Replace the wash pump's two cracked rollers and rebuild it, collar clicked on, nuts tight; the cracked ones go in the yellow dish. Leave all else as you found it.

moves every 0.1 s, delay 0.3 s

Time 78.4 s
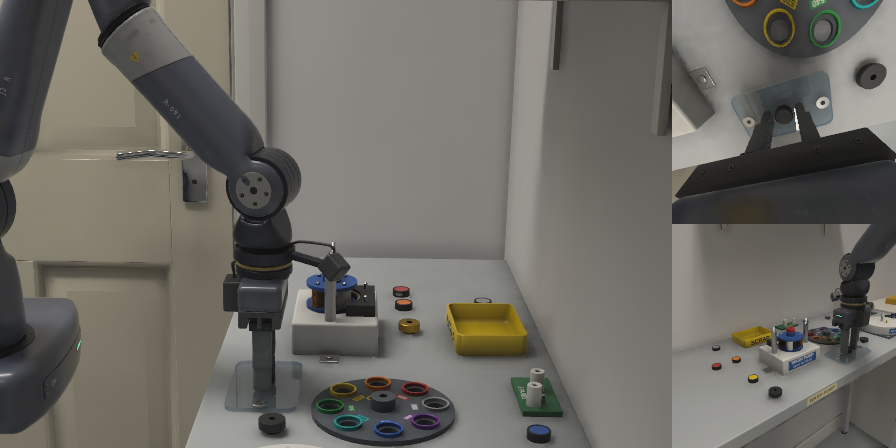C516 R477623517500600500497500400033e426499529

R512461524
R515464533
R517469538
R520472541
R521475542
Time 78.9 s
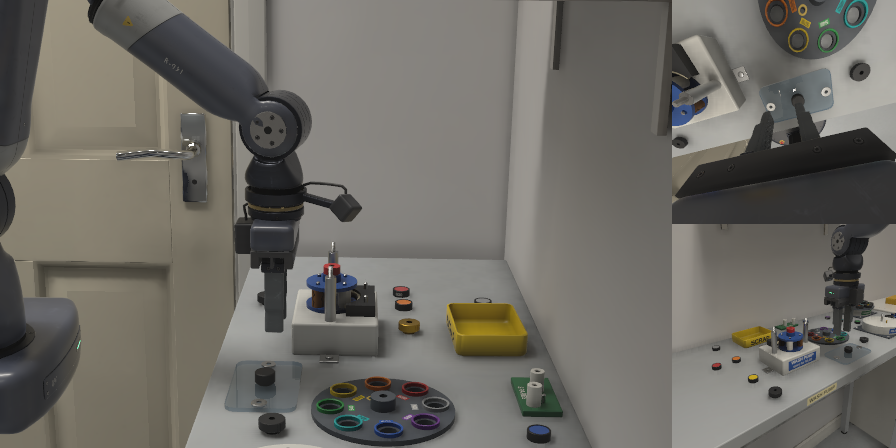C516 R481606525500600500497500400033e418494533

R521479543
R519487540
R516498534
R511510525
R506520514
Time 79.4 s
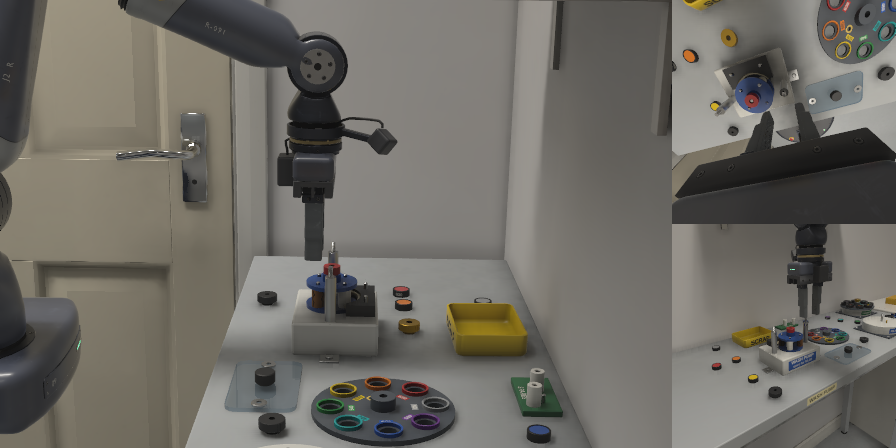C516 R493592550500600500497500400033e419495543

R502522506
R500518502
R499511500
R499505499
hold
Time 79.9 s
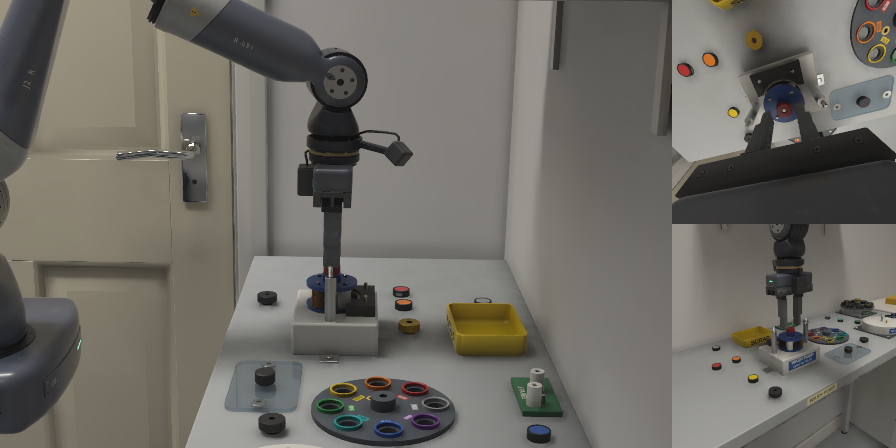C516 R496601557499600500497500400033e426498546

hold
R500499499500500500478
hold
hold
hold
hold
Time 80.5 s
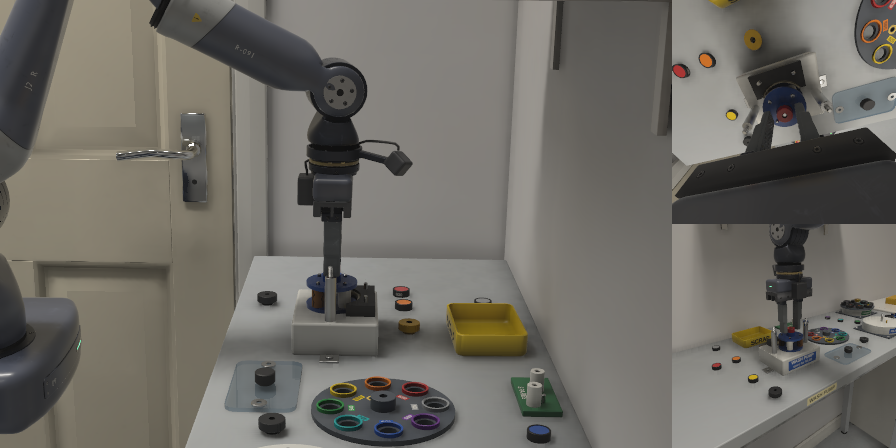C516 R496602557500600500497500400028e426499546

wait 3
R499495500
R499491500
R499485500
R499477500
R497474500
R494475500
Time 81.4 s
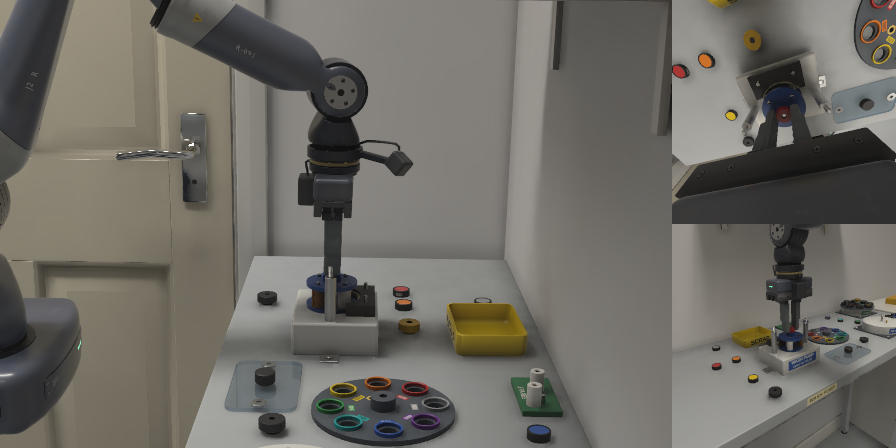C516 R496602557499600500497500400021e425498546

R489483500
R483497500
R476514500
R471528500
R470537500
